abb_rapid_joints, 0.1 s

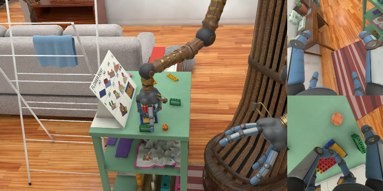R joints -4 16 -7 72 2 -88 32, 637 -152 799, 1 1 -100, 93 -36 0, 0, tips 0 -7 173, 116 0 177, 0 8 173, -122 0 174. L joints 20 3 28 109 43 -90 36, 587 492 1042, 71 -27 -65, -29 -95 8, 195, tips 0 110 179, 110 0 179, 0 -110 179, -110 0 179. Torso joints 566. Base. Camera 1195 1073 1869, -33 -75 -57, -90 44 -7
T_ROB_R: MoveAbsJ [-4.4,16.2,-7.1,72.0,2.0,-88.5,32.2], vmax, fine, tool0;
T_ROB_R: g_MoveTo 0.0;
T_ROB_R: Set_thumb [0.0,-6.8,173.1];
T_ROB_R: Set_index [115.8,0.0,177.4];
T_ROB_R: Set_middle [-0.4,8.0,172.8];
T_ROB_R: Set_ring [-121.8,0.4,174.1];
T_ROB_L: MoveAbsJ [19.6,3.4,27.9,108.6,43.1,-89.5,36.2], vmax, fine, tool0;
T_ROB_L: g_MoveTo 195.4;
T_ROB_L: Set_thumb [0.0,109.7,178.8];
T_ROB_L: Set_index [109.8,0.0,178.8];
T_ROB_L: Set_middle [0.0,-109.8,178.8];
T_ROB_L: Set_ring [-109.8,0.0,178.8];
Set_torso [566.4];
Set_base [0.0,0.0,0.0];

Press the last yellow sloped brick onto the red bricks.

T_ROB_R: MoveAbsJ [-4.4,16.2,-7.0,70.9,1.9,-87.4,32.3], vmax, fine, tool0;
T_ROB_R: g_MoveTo 0.4;
T_ROB_R: Set_thumb [0.0,-7.8,175.1];
T_ROB_R: Set_index [118.8,0.0,175.4];
T_ROB_R: Set_middle [-0.4,7.0,173.8];
T_ROB_R: Set_ring [-119.8,0.4,175.1];
T_ROB_L: MoveAbsJ [19.5,3.5,27.9,108.7,43.0,-89.7,36.4], vmax, fine, tool0;
Set_torso [564.8];
